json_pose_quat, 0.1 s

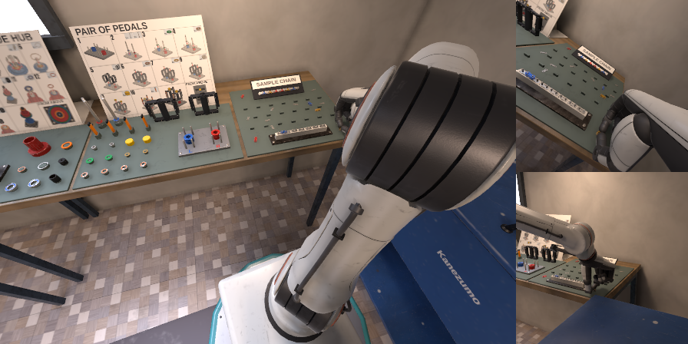R 459 -373 9, 4 5 -100, 99 -13 4, 0, tips 24 54 155, 27 77 157, 9 61 99, -13 57 88, -29 55 80. Base. Camera 11 109 510, 59 -21 -78, -36 -93 -1
{"arm": {"position": [0.459, -0.373, 0.009], "rotation": [0.003, -0.750, -0.661, -0.031], "gripper": 0.000, "thumb": [0.024, 0.054, 0.155], "index": [0.027, 0.077, 0.157], "middle": [0.009, 0.061, 0.099], "ring": [-0.013, 0.057, 0.088], "little": [-0.029, 0.055, 0.080]}, "base": [0.000, 0.000, 0.000]}

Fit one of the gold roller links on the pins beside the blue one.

{"arm": {"position": [0.460, -0.373, 0.019], "thumb": [0.025, 0.059, 0.153], "index": [0.027, 0.073, 0.155], "ring": [-0.014, 0.057, 0.088], "little": [-0.029, 0.055, 0.079]}}
